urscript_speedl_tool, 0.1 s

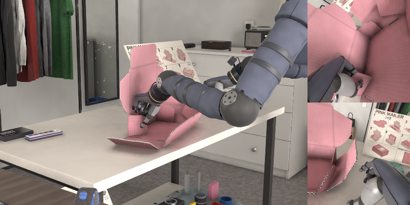R 193 349 1639, -42 88 -23, -71 -16 69, 56, tips 15 -2 124, 15 95 126, 6 44 74, -10 41 66, -21 39 59. L -38 374 1433, -39 91 11, 19 20 -96, 0, tips 15 -44 121, 16 -55 124, 6 -46 62, -10 -43 56, -22 -42 51. Base. Camera 413, 0 21 98, 100 0 0

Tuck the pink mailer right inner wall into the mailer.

speedl(in_tool([0.000, 0.000, 0.000, 0.00, 0.00, 0.00]), a=5) # right
rq_move(107) # right
set_thumb([0.000, 0.000, 0.000]) # right
set_index([0.000, 0.000, 0.000]) # right
set_middle([0.000, 0.000, 0.000]) # right
set_ring([0.000, 0.000, 0.000]) # right
set_little([0.000, 0.000, 0.000]) # right
speedl(in_tool([0.000, 0.000, 0.000, 0.00, 0.00, 0.00]), a=5) # left
rq_move(255) # left
set_thumb([0.000, 0.000, 0.000]) # left
set_index([0.000, 0.000, 0.000]) # left
set_middle([0.000, 0.000, 0.000]) # left
set_ring([0.000, 0.000, 0.000]) # left
set_little([0.000, 0.000, 0.000]) # left
set_base([0.000, 0.000, 0.00])
